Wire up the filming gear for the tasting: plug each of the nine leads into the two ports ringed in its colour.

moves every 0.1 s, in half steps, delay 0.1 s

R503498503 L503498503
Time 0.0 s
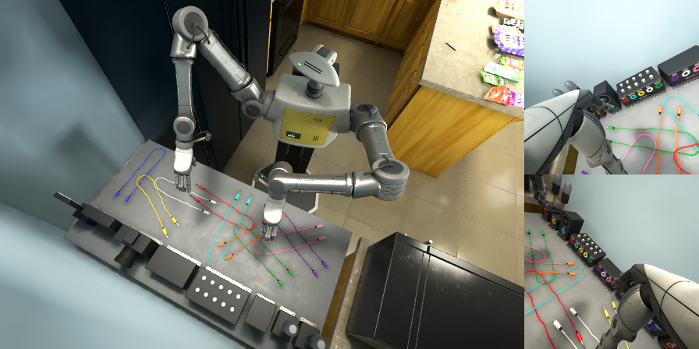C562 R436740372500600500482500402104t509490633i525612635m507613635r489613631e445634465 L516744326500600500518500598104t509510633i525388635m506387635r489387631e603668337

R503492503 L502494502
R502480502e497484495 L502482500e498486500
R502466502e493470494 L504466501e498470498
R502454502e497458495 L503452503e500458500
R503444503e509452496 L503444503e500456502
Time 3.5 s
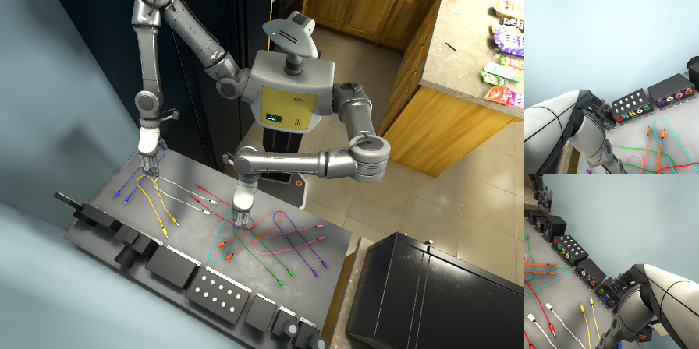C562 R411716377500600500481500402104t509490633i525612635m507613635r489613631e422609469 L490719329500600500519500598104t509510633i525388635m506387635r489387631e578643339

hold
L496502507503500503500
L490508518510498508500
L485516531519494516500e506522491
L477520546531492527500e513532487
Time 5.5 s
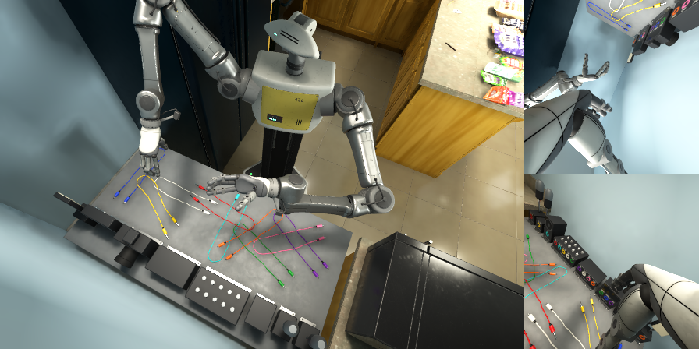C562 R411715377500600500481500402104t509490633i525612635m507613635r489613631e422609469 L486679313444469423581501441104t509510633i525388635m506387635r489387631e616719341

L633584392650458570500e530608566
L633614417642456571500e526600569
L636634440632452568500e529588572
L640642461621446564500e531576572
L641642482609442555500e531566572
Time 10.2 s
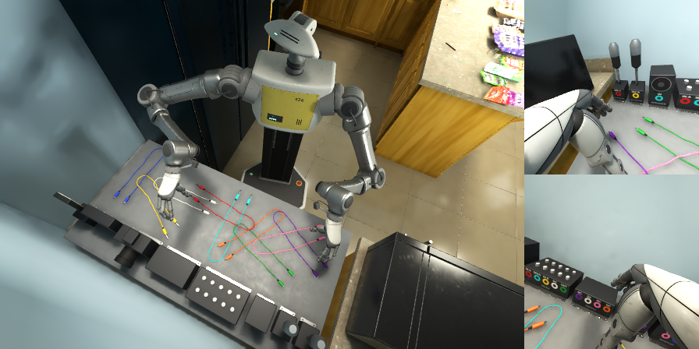C562 R427750342519594471452483414104t509490633i525612635m507613635r489613631e390723457 L566761308464593491476500597104t509510633i525388635m506387635r489387631e638759386

R522532501507512487500e549598482
R523530505507510489500e549584484
R521526507508508490500e549572484
R519522506508506492500e544560485
R519520506506506491500e540548486
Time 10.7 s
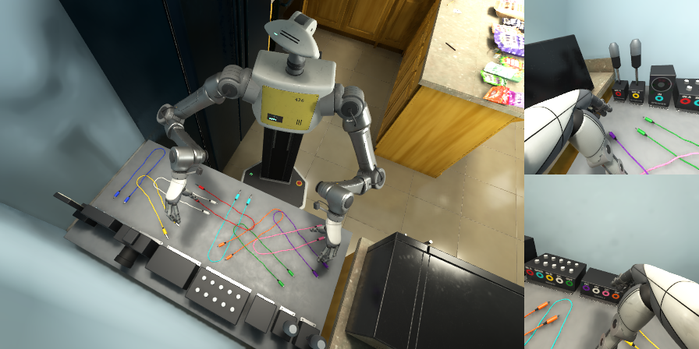C562 R433758342527593476444495418104t509490633i525612635m507613635r489613631e403745453 L566761308463593491476500597104t509510633i525388635m506387635r489387631e638759386

R515514505506504493500e531536489
R511510505505502497500e523524491
R507506504502502498500e514516493
hold
hold
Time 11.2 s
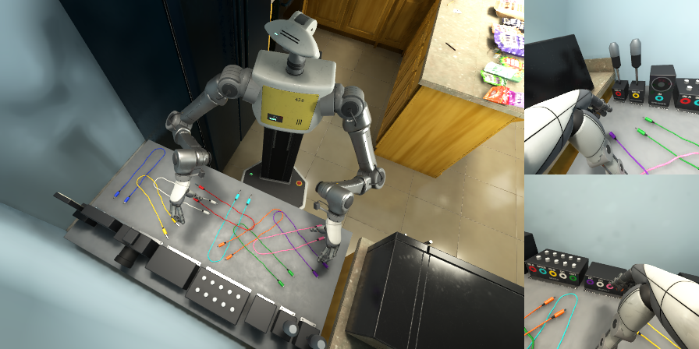C562 R436761343530593478441500419104t509490633i525612635m507613635r489613631e408751452 L566761308463593491476500597104t509510633i525388635m506387635r489387631e638759386

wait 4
R501496504
hold
R502498502
hold
hold
hold
Ri498500500m499490500r500496501
Ri495500500m498463491r499475498
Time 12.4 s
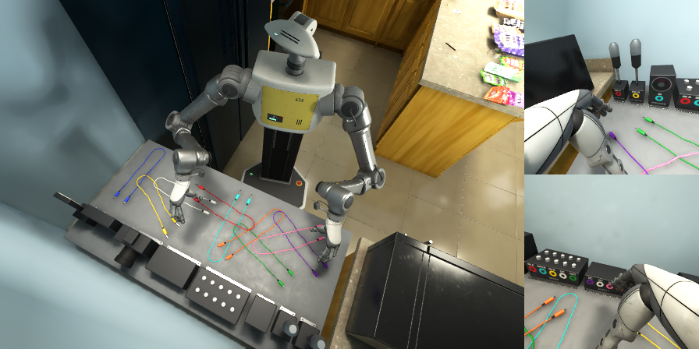C562 R436761343530593478441500419104t509490633i525612635m507613635r489613631e408751452 L566761308463593491476500597104t509510633i525388635m506387635r489387631e638759386

Ri493500500m499441467r499439478
Ri494500499m501448450r500436450
Rr502460445
Rr502489461
Rm501498492r501499488
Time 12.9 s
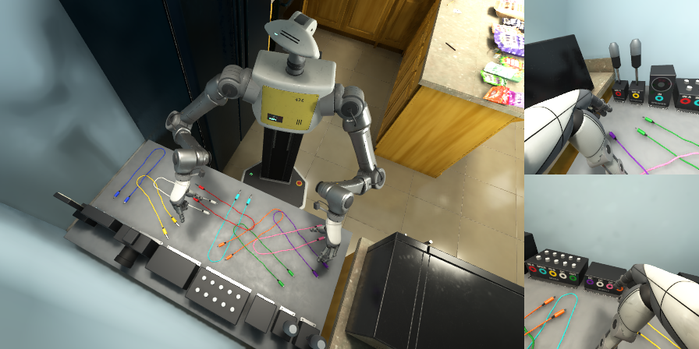C562 R436761343530593478441500419073t509490633i517609635m506548589r489543587e408751452 L566761308463593491476500597104t509510633i525388635m506387635r489387631e638759386

Rm500500495r500500495
R493504503500502498500t500504501i499500500m500500496
R469522501498506498500t501508501i499497500
R444538502497510497500t502510501i500494500
R426550502495514495500t502511500i500491500
